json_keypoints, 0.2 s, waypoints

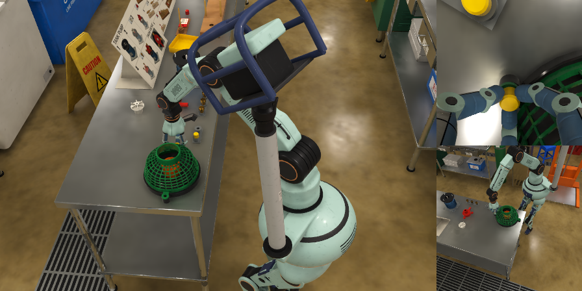R 524 -10 864, 0 0 -100, -51 86 0, 15, tips 0 -15 146, 13 8 146, -14 8 146. Base. Camera -429 855 2169, 45 -53 -72, -80 -60 -5
{"arm": {"points": [524.5, -9.5, 983.8, 533.5, -24.9, 863.9, 515.5, 5.0, 863.8], "thumb": [0.0, -14.6, 145.8], "index": [13.2, 7.7, 145.9], "middle": [-14.1, 8.2, 145.5]}, "base": [0.0, 0.0, 0.000]}

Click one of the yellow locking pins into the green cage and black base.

{"arm": {"points": [524.5, -9.3, 985.9, 529.8, -18.4, 866.0, 519.4, -1.1, 865.9], "thumb": [0.0, 5.4, 134.7], "index": [-11.7, -6.3, 128.8], "middle": [9.9, -5.8, 128.6]}, "base": [0.0, 0.1, 0.000]}
